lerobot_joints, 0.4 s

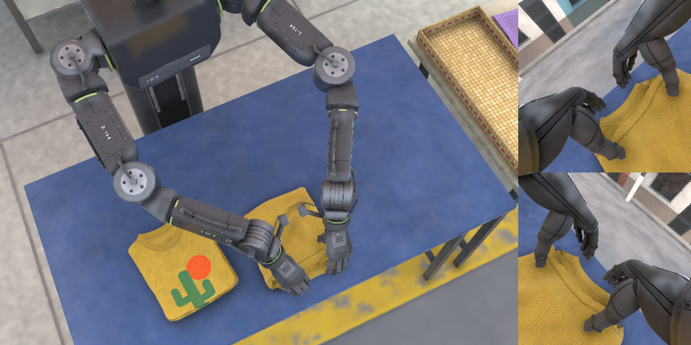R joints 69 6 -82 48 63 -49 34, 659 16 824, -15 14 -98, 96 26 -11, 70, tips 12 -3 105, 18 80 105, 3 80 106, -10 81 102, -24 81 89. L joints 76 24 -98 58 81 -40 28, 662 105 824, -15 -14 -98, -96 26 11, 71, tips 12 2 104, 17 -81 105, 4 -81 105, -10 -81 102, -23 -79 90. Torso joints 710. Base. Camera 1015 -227 2268, -40 19 -90, 51 86 -4
{"right_j1.pos": 69.3, "right_j2.pos": 6.2, "right_j3.pos": -81.6, "right_j4.pos": 47.6, "right_j5.pos": 62.7, "right_j6.pos": -49.3, "right_j7.pos": 33.8, "right_grip.pos": 87, "right_thumb_x.pos": 12.5, "right_thumb_y.pos": -2.6, "right_thumb_z.pos": 104.6, "right_index_x.pos": 17.8, "right_index_y.pos": 80.3, "right_index_z.pos": 105.3, "right_middle_x.pos": 3.3, "right_middle_y.pos": 80.4, "right_middle_z.pos": 105.5, "right_ring_x.pos": -10.4, "right_ring_y.pos": 80.8, "right_ring_z.pos": 102.3, "right_little_x.pos": -23.7, "right_little_y.pos": 81.4, "right_little_z.pos": 89.2, "left_j1.pos": 76.5, "left_j2.pos": 23.6, "left_j3.pos": -97.9, "left_j4.pos": 58.3, "left_j5.pos": 81.4, "left_j6.pos": -39.9, "left_j7.pos": 27.6, "left_grip.pos": 88, "left_thumb_x.pos": 12.4, "left_thumb_y.pos": 2.5, "left_thumb_z.pos": 104.5, "left_index_x.pos": 17.4, "left_index_y.pos": -80.9, "left_index_z.pos": 105.3, "left_middle_x.pos": 3.7, "left_middle_y.pos": -81.1, "left_middle_z.pos": 105.2, "left_ring_x.pos": -10.3, "left_ring_y.pos": -81.0, "left_ring_z.pos": 102.4, "left_little_x.pos": -22.9, "left_little_y.pos": -79.5, "left_little_z.pos": 90.0, "t1.pos": 709.9, "forward.pos": 0.0, "left.pos": 0.0, "turn_left.pos": 0.0}

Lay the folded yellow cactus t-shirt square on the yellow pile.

{"right_j1.pos": 67.1, "right_j2.pos": 4.2, "right_j3.pos": -81.5, "right_j4.pos": 42.9, "right_j5.pos": 62.6, "right_j6.pos": -46.3, "right_j7.pos": 31.4, "right_grip.pos": 87, "right_thumb_x.pos": 12.5, "right_thumb_y.pos": -1.7, "right_thumb_z.pos": 104.6, "right_index_x.pos": 17.8, "right_index_y.pos": 79.9, "right_index_z.pos": 105.2, "right_middle_x.pos": 3.4, "right_middle_y.pos": 80.2, "right_middle_z.pos": 105.5, "right_ring_x.pos": -10.4, "right_ring_y.pos": 80.3, "right_ring_z.pos": 102.2, "right_little_x.pos": -23.4, "right_little_y.pos": 80.8, "right_little_z.pos": 89.4, "left_j1.pos": 74.3, "left_j2.pos": 21.6, "left_j3.pos": -99.1, "left_j4.pos": 54.3, "left_j5.pos": 82.8, "left_j6.pos": -37.0, "left_j7.pos": 25.4, "left_grip.pos": 88, "left_thumb_x.pos": 12.5, "left_thumb_y.pos": 2.4, "left_thumb_z.pos": 104.5, "left_index_x.pos": 17.4, "left_index_y.pos": -81.1, "left_index_z.pos": 105.2, "left_middle_x.pos": 3.7, "left_middle_y.pos": -80.4, "left_middle_z.pos": 105.2, "left_ring_x.pos": -10.6, "left_ring_y.pos": -80.8, "left_ring_z.pos": 102.2, "left_little_x.pos": -23.3, "left_little_y.pos": -81.3, "left_little_z.pos": 89.1, "t1.pos": 710.3, "forward.pos": -0.2, "left.pos": 0.1, "turn_left.pos": 0.0}
